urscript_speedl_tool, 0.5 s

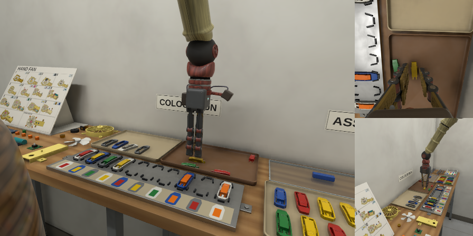R 64 219 570, 0 100 0, 33 0 94, 25. Base. Camera 267, 1 22 98, 100 -4 0

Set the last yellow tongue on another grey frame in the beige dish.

speedl(in_tool([0.000, 0.001, 0.032, 0.00, 0.00, 0.00]), a=5)
rq_move(208)
set_base([0.000, 0.000, 0.000])
